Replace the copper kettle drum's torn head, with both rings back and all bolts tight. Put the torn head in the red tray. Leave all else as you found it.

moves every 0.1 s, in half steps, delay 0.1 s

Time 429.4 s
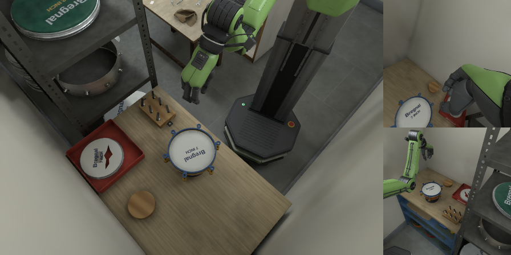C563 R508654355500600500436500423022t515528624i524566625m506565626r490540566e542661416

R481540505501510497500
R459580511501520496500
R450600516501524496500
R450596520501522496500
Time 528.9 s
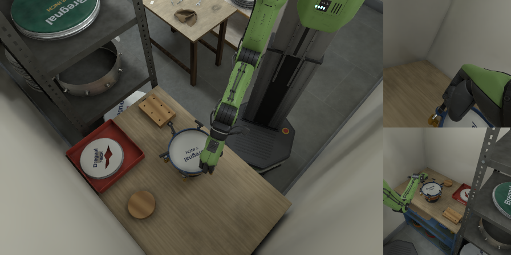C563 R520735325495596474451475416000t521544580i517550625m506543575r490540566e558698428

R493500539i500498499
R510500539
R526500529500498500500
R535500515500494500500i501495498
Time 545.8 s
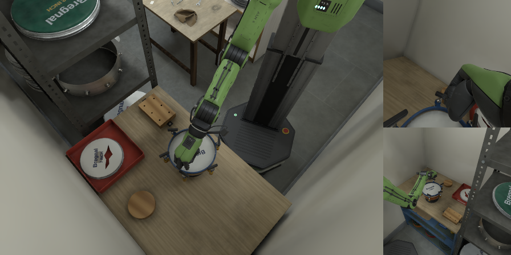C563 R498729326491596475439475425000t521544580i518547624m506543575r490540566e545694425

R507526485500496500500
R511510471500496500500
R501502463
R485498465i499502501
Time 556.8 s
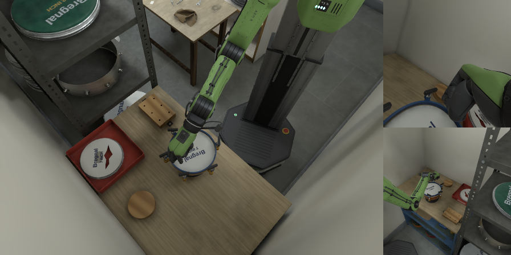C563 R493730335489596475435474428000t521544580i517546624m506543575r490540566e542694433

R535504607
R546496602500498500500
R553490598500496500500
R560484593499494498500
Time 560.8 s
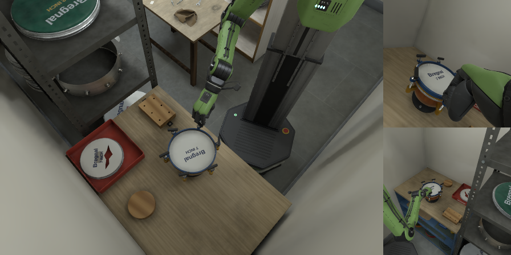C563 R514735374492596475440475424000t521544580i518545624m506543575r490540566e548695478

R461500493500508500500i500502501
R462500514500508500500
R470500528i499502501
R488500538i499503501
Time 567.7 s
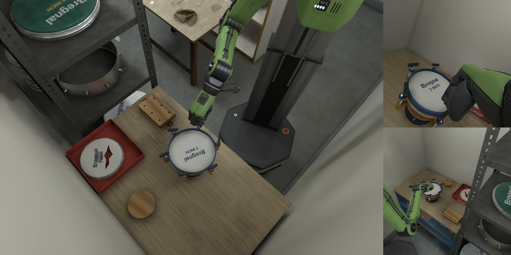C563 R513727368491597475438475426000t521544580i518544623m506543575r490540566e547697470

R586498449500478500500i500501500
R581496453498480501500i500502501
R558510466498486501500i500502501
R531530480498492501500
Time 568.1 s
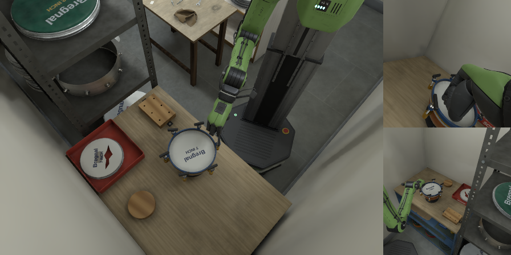C563 R530726357495597474450475417000t521544580i518546624m506543575r490540566e564702459

R512542493
R504542501
R499528498
R495510493
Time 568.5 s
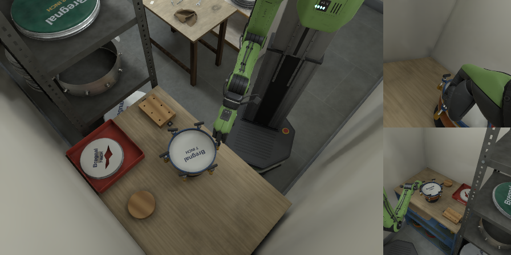C563 R534734355496596474453475415000t521544580i518548624m506543575r490540566e569703458

R492500490
R491500493
hold
hold
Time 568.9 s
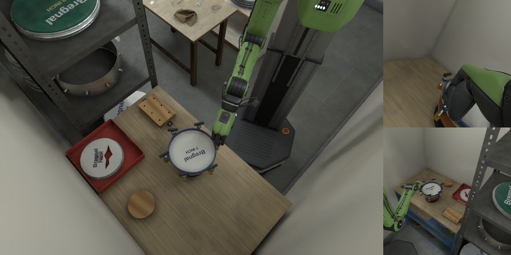C563 R532735353496596473453475416000t521544580i518548624m506543575r490540566e568703456

R500498500
hold
hold
hold
hold
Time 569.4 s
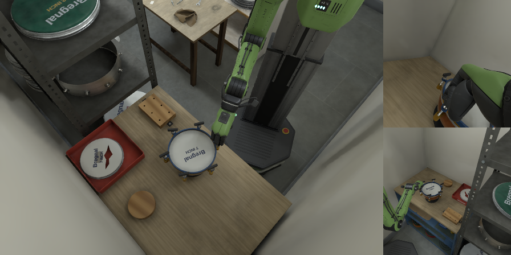C563 R532735353495596474453475416000t521544580i518548624m506543575r490540566e568703456

R500498500
hold
hold
hold
R487500494500502500500
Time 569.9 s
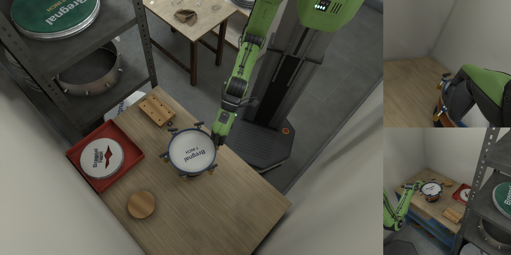C563 R532735353495596473453475416000t521544580i518548624m506543575r490540566e568703456

R477500489500504500500
R480500492500504500500i499502501
Ri499503501
Ri499503501
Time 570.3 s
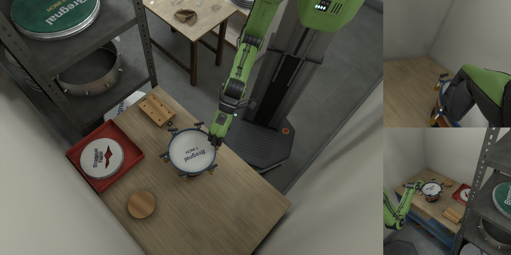C563 R529735351495596473451475417000t521544580i518546624m506543575r490540566e565702455

Ri499504501
hold
R494502502i499504501
R488500509500502500500
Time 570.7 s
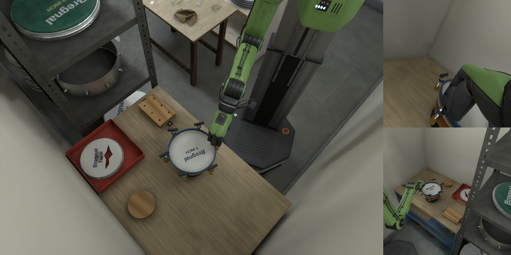C563 R529735352495596473451475417000t521544580i517546624m506543575r490540566e565702455

R481500518500504500500
R485502516i499505502
Ri499505502
R493502509502500499500i499502501
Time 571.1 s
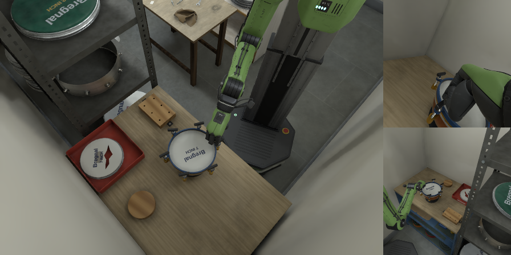C563 R527735353495596473449474418000t521544580i517551625m506543575r490540566e563702456

hold
hold
R495502521i499500500
R493502532500502500500i500498500
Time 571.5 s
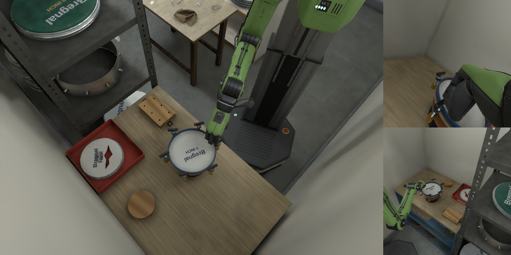C563 R527735353495596473449475418000t521544580i516553626m506543575r490540566e563702456

R491502529i500497499
Ri500492498
Ri500489497
Ri501487497
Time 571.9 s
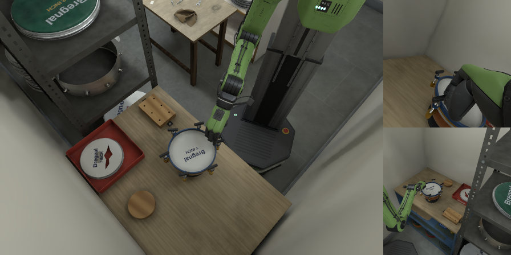C563 R527735356494596473448474419000t521544580i516561628m506543575r490540566e562702460

Ri501486496
R493502511i502485496
R495500493i502484495
R496492476502498499500i502483495
R496468478502500499500i502486495
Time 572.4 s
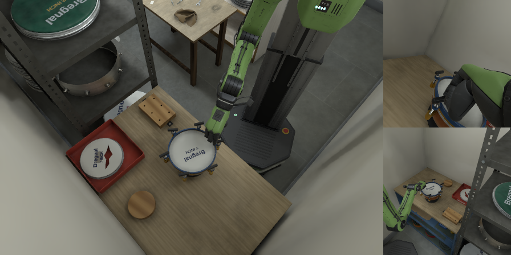C563 R526735354494596473448474418000t521544580i516555627m506543575r490540566e562702458

R494448483i502489496
R465462474501506502500i500497499
R429490462503512501500i499502501
R405506456502516499500i499503501
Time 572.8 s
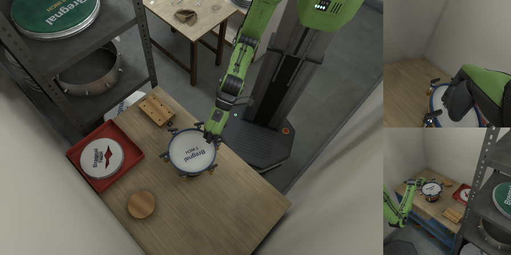C563 R523727350494596474447475419000t521544580i518542622m506543575r490540566e559702451

R396508459502518499500i500503501
R394502466500520500500i500502501
R392494473498520501500
R391488480498520501500i499502501
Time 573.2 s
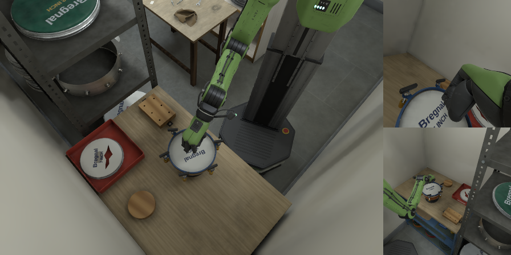C563 R502729341491597477437476426000t521544580i518545624m506543575r490540566e546698440

R393490486498520501500
R414504491498516501500
R441520496
R471536502
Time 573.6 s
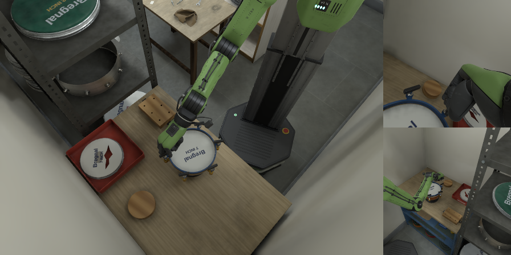C563 R481728337488597477427475436000t521544580i517546624m506543575r490540566e535691432

R491540503
R495528504
R491510503
R489500504500502500500
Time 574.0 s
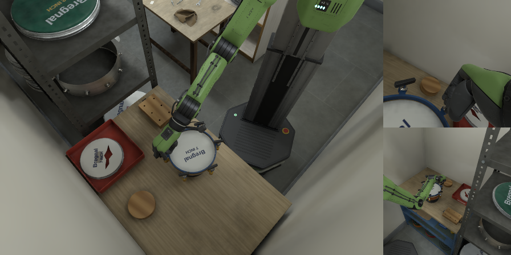C563 R477735338487596477427475436000t521544580i517546624m506543575r490540566e534690430

R491500505
R495500504500502500500
hold
Ri500502501
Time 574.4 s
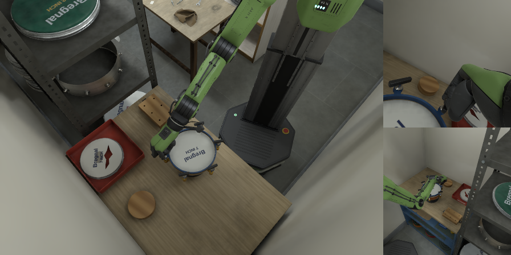C563 R475735338487596477426475437000t521544580i517546624m506543575r490540566e533690431

hold
R497498503
R490498508500502500500
R486500514500504500500
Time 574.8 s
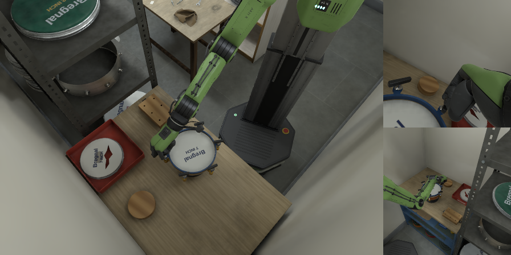C563 R475735338487596477426475437000t521544580i517548625m506543575r490540566e533690431

R488500513i499501500
hold
hold
R492500520500502500500i499503501
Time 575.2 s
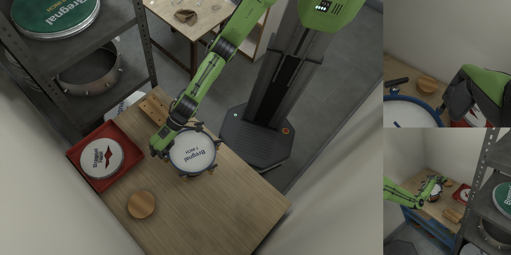C563 R474735339487596477425475439000t521544580i517547624m506543575r490540566e533690431

R494500530
R495500527i499503501
R493502522i499501500
Ri499498499
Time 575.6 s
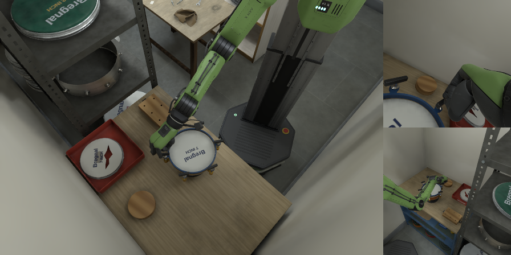C563 R474735341486596476425474439000t521544580i517553626m506543575r490540566e533690434

hold
R494502517i500494498
Ri500493498
R492502514
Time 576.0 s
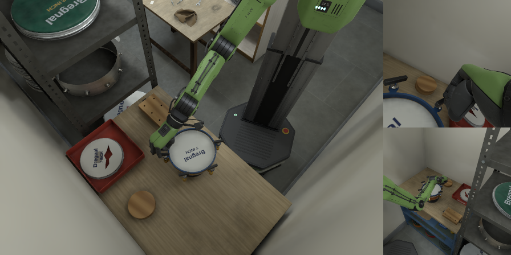C563 R474735341486596476425474439000t521544580i516555626m506543575r490540566e533690434

R492496496i501492498
R491488480502500499500
R495464481i501493498
R509442490502502499500i501495498
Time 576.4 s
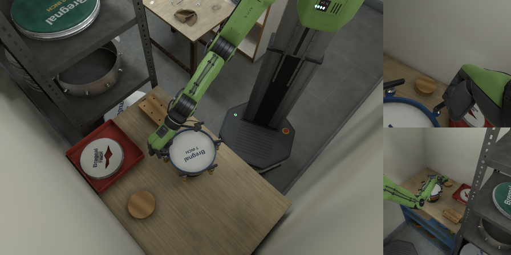C563 R472733339487596477425475439000t521544580i517548624m506543575r490540566e532689431

R542438504506500498500i499500500
R574448516509494497500i500502501
R589456529513492495500i499503501
R590458537512492493500
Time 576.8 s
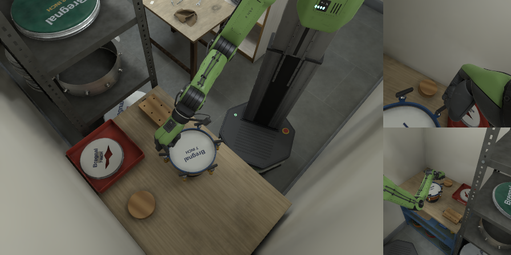C563 R483721340489598481426479437000t521544580i517547624m506543575r490540566e534691432

R589460544512494493500i500501500
R588462549512494493500
R586462554512494493500
R581464558512494493500i500502501
